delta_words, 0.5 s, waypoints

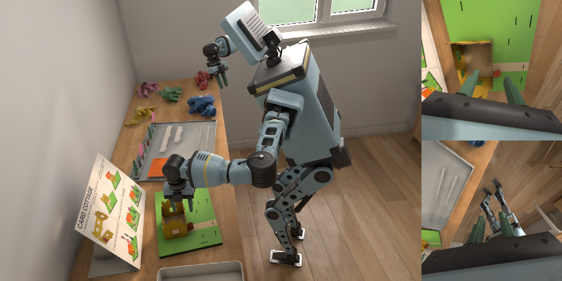R -4 794 1694, 27 93 -26, 70 0 71, 30. L -201 919 884, 0 100 -1, 100 0 -7, 55. Base. Camera 1036, -6 57 82, 100 10 0

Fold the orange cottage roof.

R right 0 L left 14 up 54 away 63 cw 13 open 20 B500500500
